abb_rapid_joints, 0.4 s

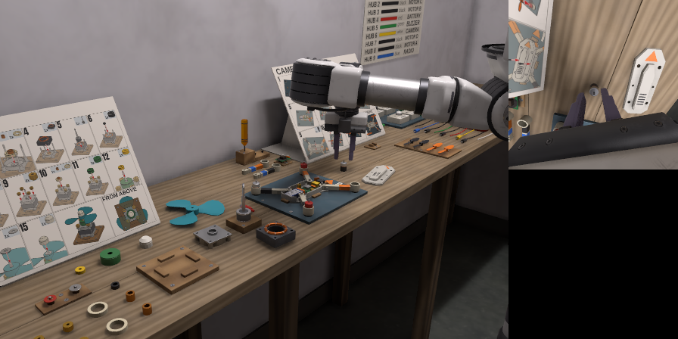R joints -36 95 96 109 87 82 -12, 691 -148 47, 0 0 -100, -87 -49 0, 29. Torso joints 606. Base. Camera -33 947 504, 65 -67 -36, -71 -70 0
MoveAbsJ [-36.1,95.4,96.3,109.3,87.0,82.1,-12.2], vmax, fine, tool0;
g_MoveTo 29.1;
Set_torso [606.1];
Set_base [0.0,0.0,0.0];

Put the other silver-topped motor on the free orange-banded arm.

MoveAbsJ [-35.9,94.1,98.2,109.4,88.9,80.7,-12.5], vmax, fine, tool0;
g_MoveTo 29.6;
